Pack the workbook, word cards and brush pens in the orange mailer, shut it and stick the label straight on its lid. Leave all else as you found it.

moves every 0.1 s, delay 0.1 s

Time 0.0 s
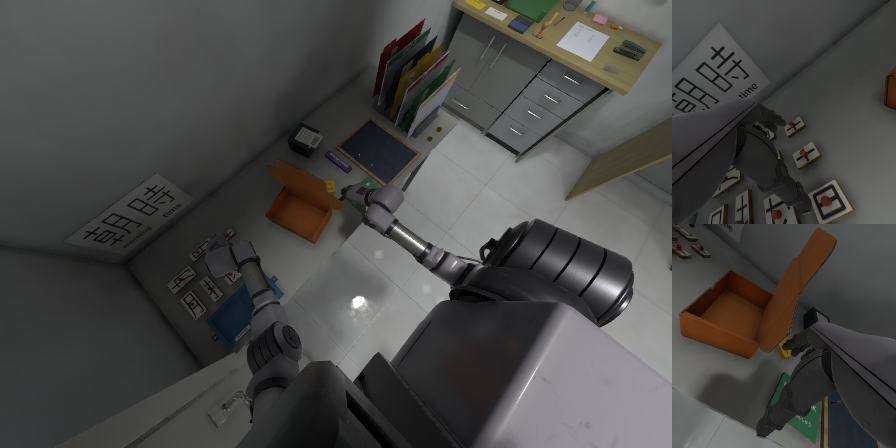C571 R524701337500600500427500569096t515488623i526605624m505606625r484606622l460602603e595647260 L406713298500600500573500431096t515512623i526395624m505394625r484394622l460398603e474636226

hold
Lt500502500i500498499m500499500
Lt500508497i501490495m500494497r500497499l500499500
Lt500516492i502480488m500487492r499489494l499494496
Lt500520488i503475482m500480486r498481487l498489492
Lt500517487i502480483m500481485r498480485l496482485
Lm500489490r499488490l496483484
Lt500505495m500493493r499494494
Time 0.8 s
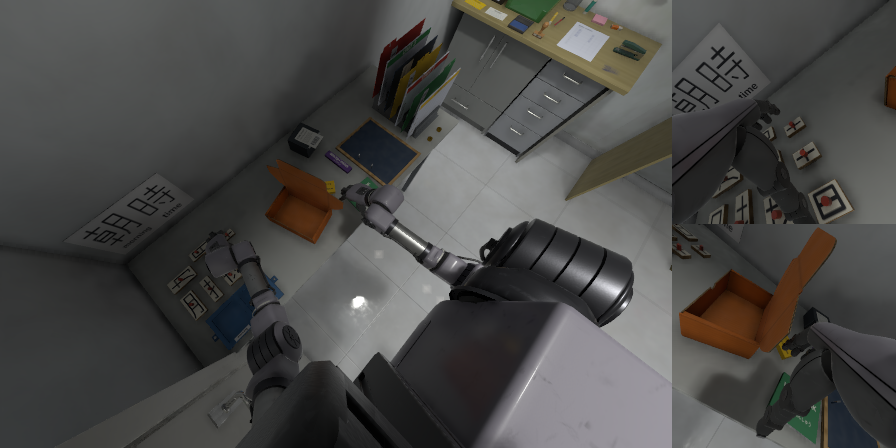C571 R524701337500600500427500569096t515488623i526605624m505606625r484606622l460602603e595647260 L406713298500600500573500431096t515533611i529371609m505374612r482375610l458388596e474636226

Lr499496495
Lt500499500i500501501m500499500r500499499
R504499500t500503501i500497501m500496500r500496500l501497501 L491492495t500495504i499505505m500505505r501505505l501505506
R509497499t500507501i499493501m500493500r501493500l501495503 L477479487500500499500t500493507i499508508m500508508r501510509l502508509
R512495498t500510501i499490501m500490500r501491500l501493503 L468467481501499498500t500491509i499510509m500510509r501511509l501505505
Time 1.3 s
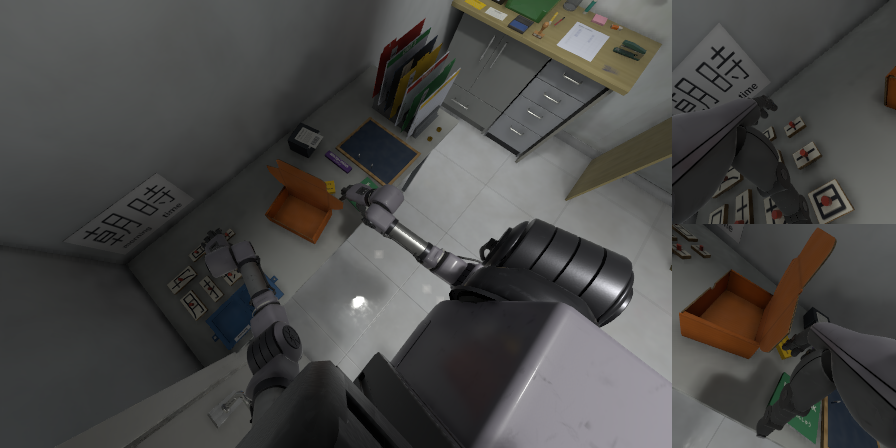C571 R524701337500600500427500569096t515489623i526605625m505605625r484605622l461601604e596647260 L406712298500600500573500431096t515536608i529369606m505369607r481370605l456378586e474636225

R512494496t500511500i499490500m500490500r501490500l501495503 L469461480t500491506i499507505m500505504r501505504l501504504
R511493494t500510500i499491500m500489500r501490500l501495502 L475459481500500499500i499507505m500506504r500504503l501503503
R510493491t500510500i499490500m500489500r501489500l501494502 L478456482t500498501i500504502m500502500
R508493490t500510500i499490500m500489500r501489500l502492502 L481455482500500499500t500492504i500507503m500503501
R508493490t500511500i499490500m500490500r501489500l502491502 L483452482t500502500i500501501m500502502
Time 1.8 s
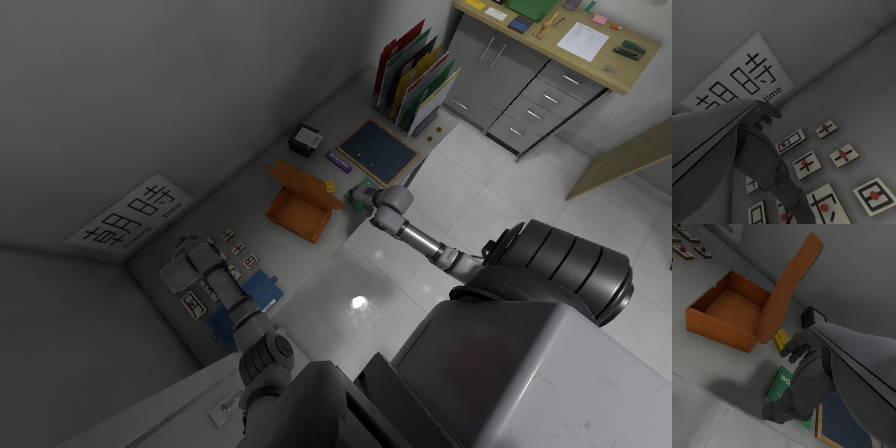C571 R531697334500600500427500569065t515506624i524586626m505587625r486587622l463590608e605643259 L390690287502600501573499432096t515524617i527382617m505380616r483381614l458387595e469639219

R508493490t500511500i499490500m500490500r501490500l502490501 L486453483t500499500i500501500m500500501
R507493489t500510500i499490500m500489500r501490500l502490500 L489452484t500492503i500506503m500503501
R507493489t500509500i499489500m500489500r501490500l502490500 L491451484499501501500t500502499i500499500m500501501
R507493489t500509500i499493500m500489500r501490500l502490500 L493450484t500499500i500501501m500502501
R507493490t500509500i499493500m500495500r500495500l502490500 L494449485499500501500t500492503i500504502m500504502
